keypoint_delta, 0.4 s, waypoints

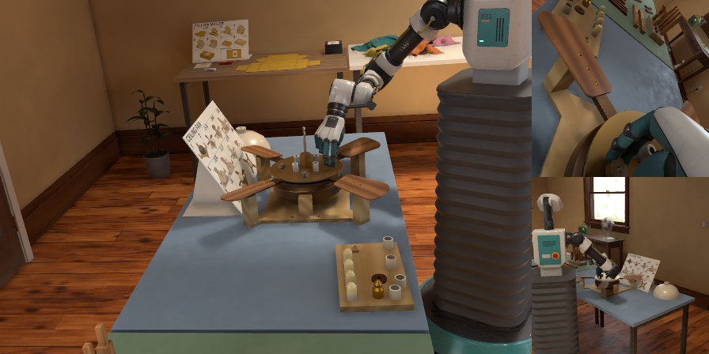R 149 634 1628, -10 99 2, -43 -3 -90, 15, tips 12 31 124, 25 58 125, 6 64 125, -10 43 56, -22 42 51. Base. Camera 1524, -4 38 92, 100 9 0

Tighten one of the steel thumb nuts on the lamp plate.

R500500500498500496501500504t500499500i500501500m500501500r500500500l501498501 B500500500
